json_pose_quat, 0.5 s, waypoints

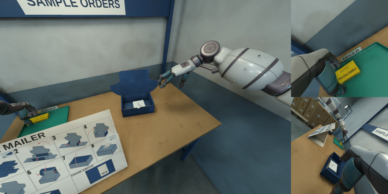R 742 -130 232, 15 26 -96, -25 94 21, 119, tips 21 -14 152, 30 124 155, 6 131 154. L 594 788 37, -4 6 -100, -82 -58 0, 69, tips 21 -13 153, 29 -102 155, 6 -103 154. Base. Head 3 40. Camera 226 4 567, 76 4 -64, 5 -100 0
{"right": {"position": [0.742, -0.130, 0.232], "rotation": [0.089, -0.119, 0.982, 0.120], "gripper": 0.119, "thumb": [0.021, -0.014, 0.152], "index": [0.030, 0.124, 0.155], "middle": [0.006, 0.131, 0.154]}, "left": {"position": [0.594, 0.788, 0.037], "rotation": [0.017, -0.887, 0.461, 0.033], "gripper": 0.069, "thumb": [0.021, -0.013, 0.153], "index": [0.029, -0.102, 0.155], "middle": [0.006, -0.103, 0.154]}, "base": [0.000, 0.000, 0.000], "head": [0.051, 0.698]}

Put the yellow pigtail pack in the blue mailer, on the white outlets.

{"right": {"position": [0.742, -0.129, 0.232], "rotation": [0.088, -0.118, 0.982, 0.119], "index": [0.030, 0.129, 0.153]}, "left": {"position": [0.594, 0.787, 0.024], "rotation": [0.019, -0.887, 0.461, 0.033], "thumb": [0.021, -0.014, 0.153], "index": [0.030, -0.102, 0.154], "middle": [0.005, -0.103, 0.155]}}
